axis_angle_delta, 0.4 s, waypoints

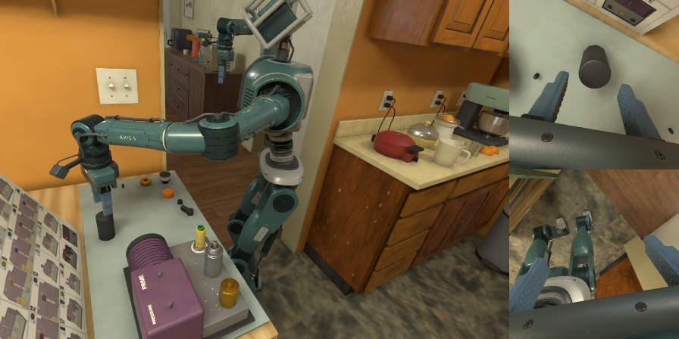R 252 -243 346, 0 0 -100, 0 -100 0, 110. L 489 452 121, 0 -1 -100, 69 -73 1, 57. Base. Camera 157 1067 604, -8 -88 -47, -99 1 13

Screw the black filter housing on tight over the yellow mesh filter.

right position: 0.0 0.0 0.0
left position: 0.1 0.0 -6.3; rotation: 0.74 -0.27 0.61 0.4
